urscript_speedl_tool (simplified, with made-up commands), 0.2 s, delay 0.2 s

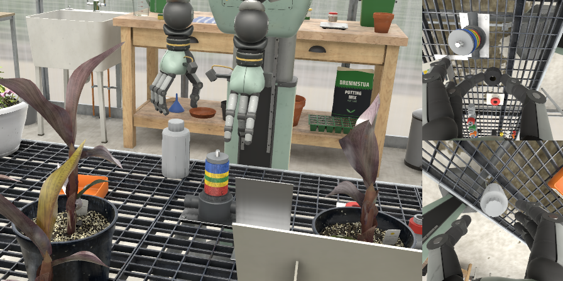R -73 388 1322, 1 100 1, -85 1 -53, 78, tips 0 -48 145, 23 47 146, 0 47 147, -23 46 147. L 92 385 1147, 0 100 -1, 26 1 97, 25, tips 0 22 144, 23 -77 145, 0 -20 146, -23 -77 145. Base. Camera 1337, 1 34 94, 100 -4 0

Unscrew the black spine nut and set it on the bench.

right: speedl(in_tool([0.104, 0.014, -0.015, 0.01, 0.01, 0.29]), a=5)
right: rq_move(97)
right: set_thumb([0.000, 0.000, 0.000])
right: set_index([0.000, 0.000, 0.000])
right: set_middle([0.000, 0.000, 0.000])
right: set_ring([0.000, 0.000, 0.000])
left: speedl(in_tool([-0.082, 0.196, 0.060, 0.02, 0.03, 0.65]), a=5)
left: rq_move(235)
left: set_thumb([0.000, 0.000, 0.000])
left: set_index([0.000, 0.000, 0.000])
left: set_middle([0.000, 0.000, 0.000])
left: set_ring([0.000, 0.000, 0.000])
set_base([0.000, 0.000, 0.00])
